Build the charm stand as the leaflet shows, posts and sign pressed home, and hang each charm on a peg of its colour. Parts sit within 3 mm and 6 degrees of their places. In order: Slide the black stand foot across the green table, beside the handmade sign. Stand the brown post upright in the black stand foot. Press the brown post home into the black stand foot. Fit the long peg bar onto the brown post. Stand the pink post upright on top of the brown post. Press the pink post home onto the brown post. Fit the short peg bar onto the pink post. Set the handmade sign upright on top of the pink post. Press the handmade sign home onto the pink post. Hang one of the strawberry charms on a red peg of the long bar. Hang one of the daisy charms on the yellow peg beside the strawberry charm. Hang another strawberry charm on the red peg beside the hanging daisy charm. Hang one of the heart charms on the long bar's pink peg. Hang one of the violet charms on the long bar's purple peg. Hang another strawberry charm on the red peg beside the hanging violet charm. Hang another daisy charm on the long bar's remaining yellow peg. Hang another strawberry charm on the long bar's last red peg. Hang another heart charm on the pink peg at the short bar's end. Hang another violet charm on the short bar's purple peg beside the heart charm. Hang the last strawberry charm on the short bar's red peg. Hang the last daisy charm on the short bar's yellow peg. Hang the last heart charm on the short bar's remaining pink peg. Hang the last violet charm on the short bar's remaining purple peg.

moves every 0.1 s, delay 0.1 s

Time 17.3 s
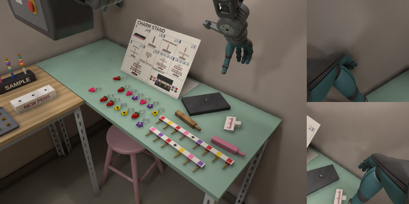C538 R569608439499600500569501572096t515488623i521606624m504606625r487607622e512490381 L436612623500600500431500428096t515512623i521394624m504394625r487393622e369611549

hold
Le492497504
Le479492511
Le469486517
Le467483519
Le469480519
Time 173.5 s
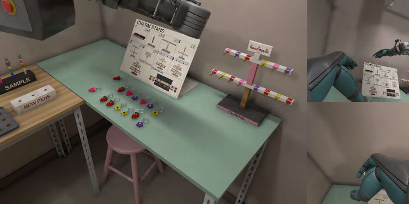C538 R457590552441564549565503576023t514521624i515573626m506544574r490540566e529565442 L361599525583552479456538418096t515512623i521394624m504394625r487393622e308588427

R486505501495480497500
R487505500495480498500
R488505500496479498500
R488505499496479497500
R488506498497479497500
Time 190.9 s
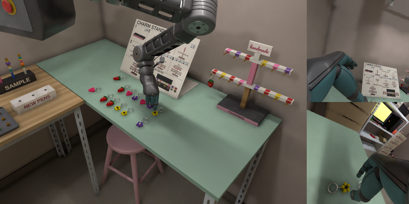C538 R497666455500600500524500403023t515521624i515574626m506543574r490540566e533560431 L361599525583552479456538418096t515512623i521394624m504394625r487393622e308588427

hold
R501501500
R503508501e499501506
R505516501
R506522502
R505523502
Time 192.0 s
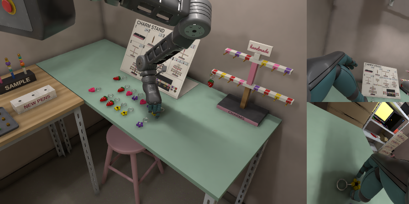C538 R500677456500600500524500403023t515521624i515573625m506543574r490540566e530565436 L361599525583552479456538418096t515512623i521394624m504394625r487393622e308587427

Rt500510500i500490500
Rt501503500i501496499r500500499
Rt501508499i501489498m500500498r500500497
Rt501512497i502484496m500500497
Rt501514497m500500497r500500497
Rm500500497r500500497
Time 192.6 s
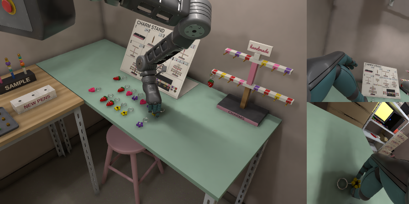C538 R500677456500600500524499403015t515526624i515568625m506543572r490540564e530565436 L361599525583552479456538418096t515512623i521394624m504394625r487393622e308587427

Rm500500497r500500497
Rm500500497r500500497
Rm500500497r500500497
R499500501
R501491501501500500500m500500497r500501498
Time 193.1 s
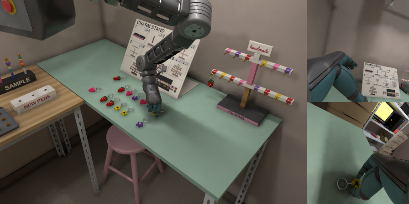C538 R500677456500600500524500403014t515526624i515568625m507543567r490540559e530565436 L361599525583552479456538418096t515512623i521394624m504394625r487393622e308587427

R505482502502500499500
R517477504506500495500
R528480506510500491500m500501498r500501499
R535485507513501488500
R536490507514500486500
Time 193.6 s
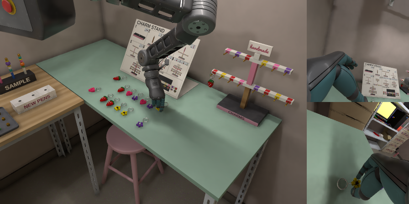C538 R508669458508599510524508403015t515526624i515568625m507544564r490542557e533557427 L361599525583552479456538418096t515512623i521394624m504394625r487393622e308587427

R536493507514500486500m500501499r499501499
R534496506514500486500
R533498505514500486500
R531499504513499486500
R530499505513499486500
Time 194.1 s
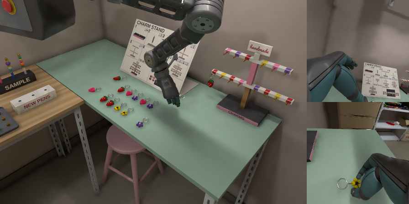C538 R526666462531589533528525407015t515526624i515568625m507545563r489543556e534554419 L361599525583552479456538418096t515512623i521394624m504394625r487393622e308587427

R530499505514499485500
R528500504514499485500
R527500503514500485500
R526499504514500486500
R526498504514499486500
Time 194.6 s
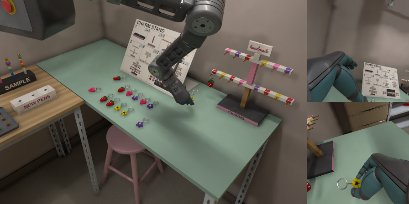C538 R542665465551568552537538415015t515526624i515568625m507545563r489543556e534555417 L361599525583552479456538418096t515512623i521394624m504394625r487393622e308587427

R524497504513499486500
R523496504513499486500e499506505
R522495505513499486500e499507507
R522493504513499485500
R521492503513499485500
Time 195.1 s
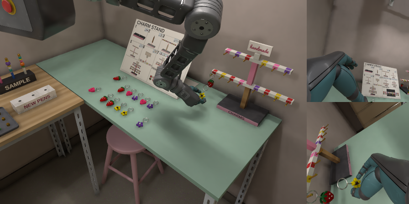C538 R554662469563540566549546426015t515526624i515568625m507545563r489543556e533558419 L361599525583552479456538418096t515512623i521394624m504394625r487393622e308588427

R520492504514498486500
R520490504514498486500
R519489504513499486500
R515491504510499489500
R510493503508499492500
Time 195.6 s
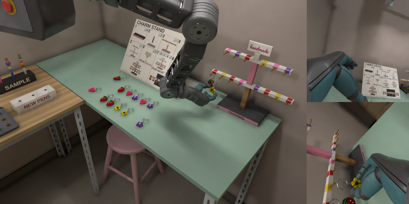C538 R564656471567508574562548438015t515526624i515568625m507545563r489543556e531563421 L361599525583552479456538418096t515512623i521394624m504394625r487393622e308588427

R505496501
R502498500502500498500
hold
hold
hold
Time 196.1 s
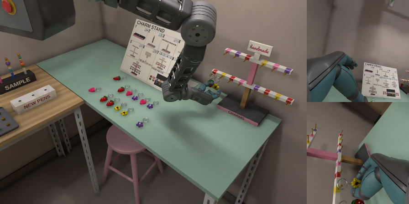C538 R566654471567500575565548442015t515526624i515568625m507545563r489543556e531564421 L361599525583552479456538418096t515512623i521394624m504394625r487393622e308588427

R504502504499500500500
R509502508499500499500
R511502511499500499500
R510501511
R509502510
R508503508
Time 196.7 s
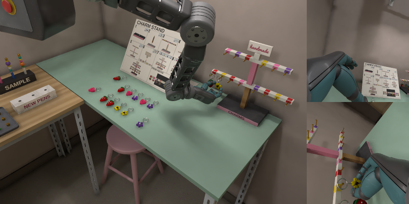C538 R570655475567500575566547441015t515526624i515568625m507545563r489543556e531565424 L361599525583552479456538418096t515512623i521394624m504394625r487393622e308588427

R504506505
R501508502t501510497i502491498
R500507500t500504499i500497499
R500503499t500499500i500501500
Rt500497500i500503500
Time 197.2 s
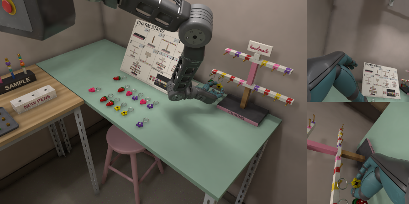C538 R572658477567500575566547441016t515526624i515569625m507545563r489543556e530567426 L361599525583552479456538418096t515512623i521394624m504394625r487393622e308588427

Rt500496500i500503500
hold
Rt500497500m500499504r500499503
Ri500501500m500499506r501498506
Rm500500506r501497507
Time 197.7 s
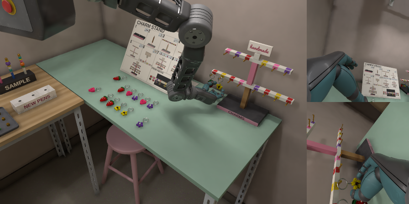C538 R572658477567500575566547441022t515521624i515572625m507544565r489542557e530567426 L361599525583552479456538418096t515512623i521394624m504394625r487393622e308588427

Rm500500506r500499506
Rm500499505r500500504
Rm500499504
hold
Rr500500501
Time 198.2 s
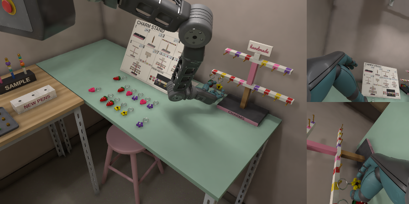C538 R572658477567500575566547441023t515521624i515573625m507543573r490541565e530567426 L361599525583552479456538418096t515512623i521394624m504394625r487393622e308588427

R496500496
R488500487
R478502483498500503500
R468505485495500507500e502495494
R461506493492501511500e503492497
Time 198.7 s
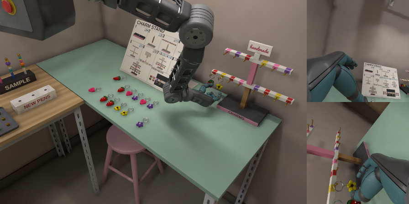C538 R564659472567505574564548440023t515521624i515573625m507543574r490541566e530566423 L361599524583552479456538418096t515512623i521394624m504394625r487393622e308588427

R457507498490501514500
R454507500489501516500
R452506502488500516500
R450504504488499516500
R449503504487499515500
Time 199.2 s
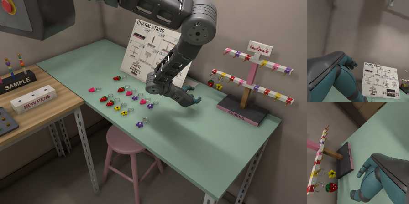C538 R540663471562537570550550429023t515521624i515573625m507543574r490541566e531563422 L361599525583552479456538418096t515512623i521394624m504394625r487393622e308587427

R449502503487499515500
R447501504487499515500
R446500505487499515500e499504517
R445499506486498515500
R446499506486498515500
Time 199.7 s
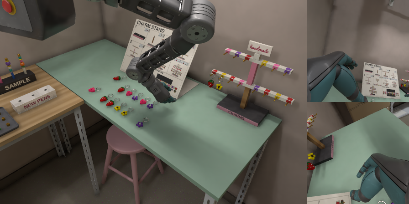C538 R513664473547566559539544419023t515521624i515573625m507543574r490541566e531564428 L361599525583552479456538418096t515512623i521394624m504394625r487393622e308588427

R445499504486498514500
R444498504485498513500
R443498504485498513500
R444498505485498513500
R444499503484498513500
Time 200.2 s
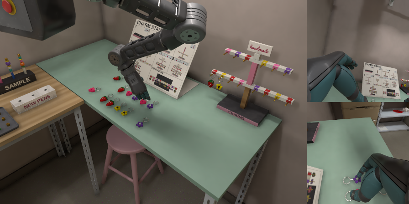C538 R484664474527588540534530411023t515521624i515573625m507543574r490541566e526571441 L361599525583552479456538418096t515512623i521394624m504394625r487393622e308588427

R444499502484498513500
R444499501483498512500
R445500500483498511500
R445502499483498511500
R451502498485498509500
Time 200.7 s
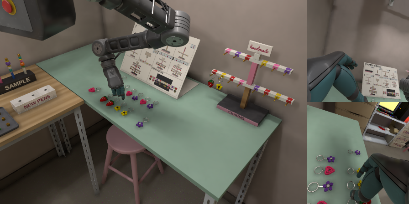C538 R455665473507599513533510406023t515521624i515573625m507543574r490541566e514582456 L361599525583552479456538418096t515512623i521394624m504394625r487393622e308588427

R461502497488499507500
R476501498492499505500
R490501498
hold
hold
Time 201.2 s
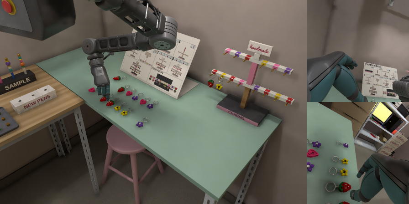C538 R444665472500600500534500406023t515521624i515573625m507543574r490541566e507587461 L361599525583552479456538418096t515512623i521394624m504394625r487393622e308588427

hold
R503509502500501500500
R506517503500502500500
R508523503500503500500
R507524503
R505521502500501500500
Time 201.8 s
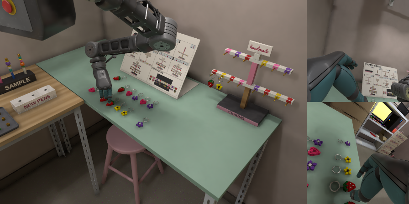C538 R446672473500600500531500405023t515521624i515573625m507543574r490541566e506588460 L361599525583552479456538418096t515512623i521394624m504394625r487393622e308588427

R502516501
R501509500
hold
hold
Rt500510500i500490500
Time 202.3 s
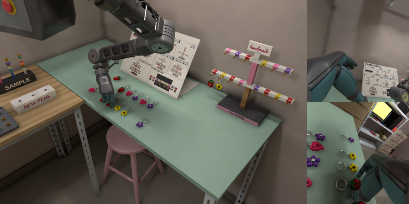C538 R447677473500600500531500405023t515521624i515573625m507543574r490541566e505590460 L361599525583552479456538418096t515512623i521394624m504394625r487393622e308588427

Rt500503500i500497500
R500501501t501508499i502491499m500500498r500500498
Rt501512497i502486496m500500497r500500497
Rt501513497i502485496m500500497r500500497
Rm500500497r500500497
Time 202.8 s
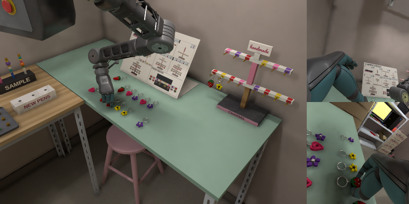C538 R447678473500600500531500405014t515527624i515568625m507543571r490541563e505590460 L361599525583552479456538418096t515512623i521394624m504394625r487393622e308588427

Ri502487497m500500497r500500497
Rm500500497r500500497
Rm500500497r500500497
R500499500
R502490500501501499500m500500497r500501497
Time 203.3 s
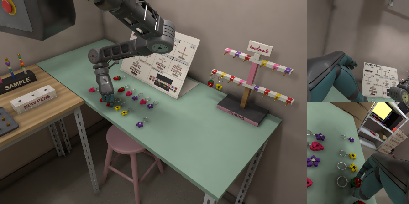C538 R447677473500600500531500405014t515527624i515568625m507543566r490541559e505590460 L361599525583552479456538418096t515512623i521394624m504394625r487393622e308588427

R506481501502501498500
R520475502506500496500
R534476503510499492500i501488497m500501498r500501499
R546478501513499489500e530474486
R550481500515500488500
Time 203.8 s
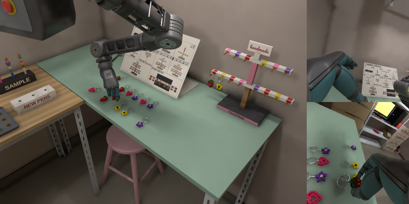C538 R459667474510599513531509405014t515527624i515568625m507544563r490542556e515581456 L361599525583552479456538418096t515512623i521394624m504394625r487393622e308588427

R553484498515500488500
R554488495515500487500
R554491494515500487500
R554493493515500487500
R555494492515501486500
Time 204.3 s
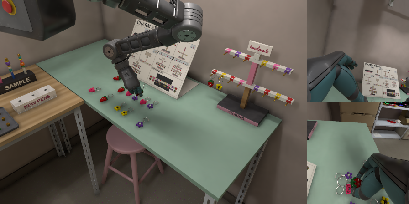C538 R487660473530588538535527410014t515527624i515568625m507544563r490542556e528569441 L361599525583552479456538418096t515512623i521394624m504394625r487393622e308588427

R555496491515501486500
R554498490514500487500
R554499490514500487500
R555500490514501486500
R555501490514501486500
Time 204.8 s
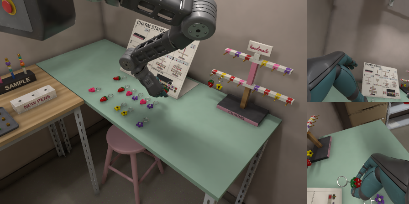C538 R515658470548566557542540418014t515527624i515568625m507544563r490542556e532560424 L361599525583552479456538418096t515512623i521394624m504394625r487393622e308588427

R555501490514500486500
R556501491514500486500
R556501492514500486500e500495489
R555501493514500486500e500497494
R555499494514500486500e500499498
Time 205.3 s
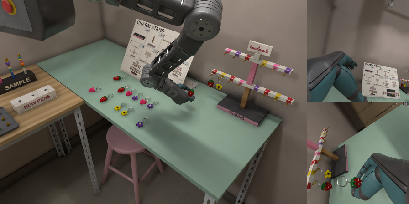C538 R544658466561537570553547429014t515527624i515568625m507544563r490542556e533557417 L361599525583552479456538418096t515512623i521394624m504394625r487393622e308587427

R555499494513501486500e499504500
R555498496513501486500
R552498498513501486500
R543497499511500489500
R531497500508500492500
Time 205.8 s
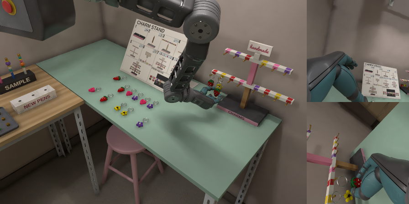C538 R571656465567505574564548440014t515527624i515568625m507544563r490542556e532561418 L361599525583552479456538418096t515512623i521394624m504394625r487393622e308588427

R517498499504500496500
R506500500
hold
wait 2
R501500501499501498500
R502501503497501496500
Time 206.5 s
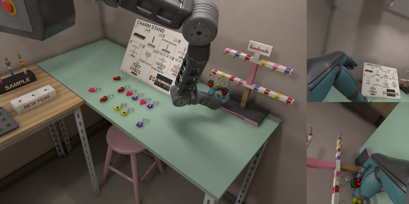C538 R575655464567500575565548442014t515527624i515568625m507544563r490542556e532562419 L361599525583552479456538418096t515512623i521394624m504394625r487393622e308588427

R503501505496500496500
R504501506496500497500
R507500508498500498500
R509500511
R510501511
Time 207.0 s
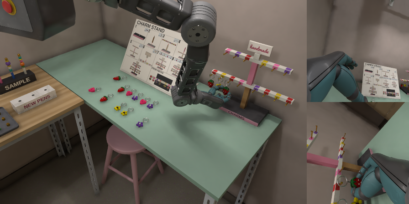C538 R577655468567500574568542439014t515527624i515568625m507544563r490542556e531564422 L361599525583552479456538418096t515512623i521394624m504394625r487393622e308588427

R509503510
R505507506
R502509502t500510498i501491498
R500507500t500503499i501497499
R499503500t500499500i500501500
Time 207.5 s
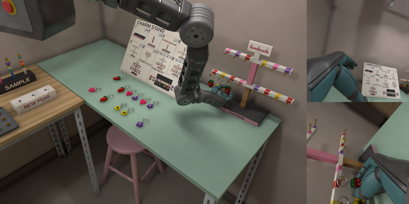C538 R580658471567500574568542439015t515527624i515568625m507544563r490542556e530567425 L361599525583552479456538418096t515512623i521394624m504394625r487393622e308588427

Rt500497500i500503500
Rt500497500i500503500
hold
Rt500497500m500499503r500499503
Rm500499507r500499505
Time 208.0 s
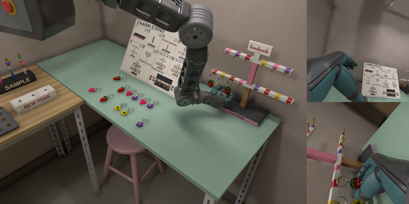C538 R580659471567500574568542439020t515523624i515572625m507544563r490542556e530567425 L361599525583552479456538418096t515512623i521394624m504394625r487393622e308588427

Ri500501500m500499508r500499505
Rm500500506r500499506
Ri500501501m499500504r500499505
Rm499500503
R496500495r500500502
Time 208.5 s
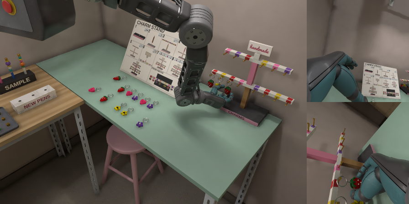C538 R580659471567500574568542439022t515521624i515574625m506543572r490540565e530567425 L361599525583552479456538418096t515512623i521394624m504394625r487393622e308588427

R489500487
R479502484497500502500m500501501
R472504488494501506500e503492495
R467506496491501510500
R465506502488502512500
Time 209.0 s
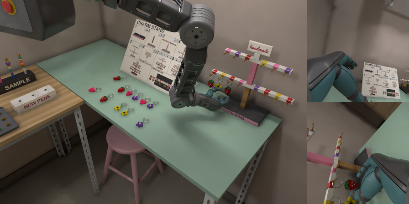C538 R571660465567508573565542436023t515521624i515574626m506543574r490540566e531564422 L361599525583552479456538418096t515512623i521394624m504394625r487393622e308588427

R462506505487502514500
R460505506487502515500
R459504506487501515500
R459504506486501514500
R458503506486501514500
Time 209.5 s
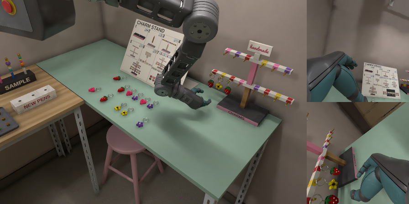C538 R551664467563540566553540425023t515521624i515574626m506544574r490540566e532560421 L361599525583552479456538418096t515512623i521394624m504394625r487393622e308588427

R458502508486501515500
R457501508487501515500
R457500507487501514500e500501515
R457500508486501514500
R458500508486501515500
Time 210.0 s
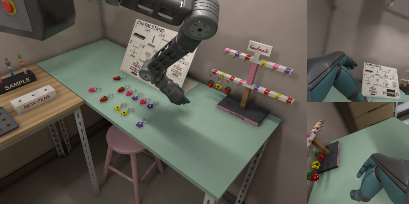C538 R529665470551569552542533415023t515521624i515574626m506544574r490540566e533560427 L361599525583552479456538418096t515512623i521394624m504394625r487393622e308588427

R458500508486501515500
R458499507486501514500
R458499508486501514500
R460499508486501515500
R462499508486500515500
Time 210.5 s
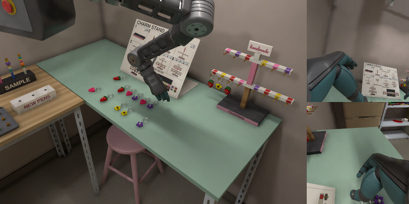C538 R507666473532590531534520408023t515521624i515574626m506544574r490540566e531563436 L361599525583552479456538418096t515512623i521394624m504394625r487393622e308588427

R463499507487500515500
R463500507486500514500
R465500507486501514500
R470501507487501513500
R477500505490500510500e493505517
